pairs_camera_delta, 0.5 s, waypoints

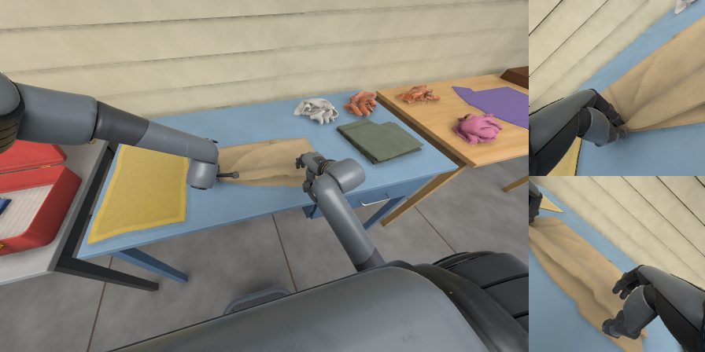R 145 -9 646, -6 42 91, -24 -89 39, 50, tips 17 13 124, 27 80 125, 6 80 125, -16 80 121. L -186 7 696, -3 52 86, 26 83 -49, 0, tips 17 -41 124, 24 -57 126, 6 -58 125, -13 -49 121. Base. Head -14 52. Camera 1391, 0 -62 -78

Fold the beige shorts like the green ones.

R: position x=+0 y=+0 z=+0 thumb thumb_x=+0 thumb_y=+0 thumb_z=-1 index index_x=+0 index_y=+1 index_z=+0 middle middle_x=+0 middle_y=+0 middle_z=+0 ring ring_x=+0 ring_y=+0 ring_z=+0 | L: position x=-2 y=-37 z=-33 rotation rx=-0.3 ry=+0.1 rz=+0.0 grip=-1 thumb thumb_x=+4 thumb_y=-31 thumb_z=-15 index index_x=-2 index_y=+21 index_z=-9 middle middle_x=+0 middle_y=+12 middle_z=-5 ring ring_x=+0 ring_y=+0 ring_z=+0 | base forward=+0 left=+0 turn_left=+0.0
